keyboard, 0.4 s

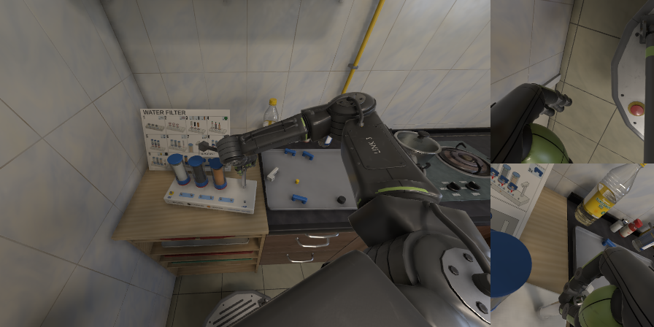R -13 481 436, 1 100 0, 36 0 93, 2, tips 16 38 124, 22 47 123, 8 63 127, -10 43 56, -22 42 51. L -234 952 -186, 54 61 -59, 69 -71 -10, 96, tips 15 12 123, 21 -106 124, 4 -106 125, -13 -107 122, -28 -104 102. Base. Head -25 45. Camera 1447, 0 71 71, 100 0 0

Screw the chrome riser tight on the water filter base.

R> d1 f1 w2 e2 x2 thumb 1 -1 0
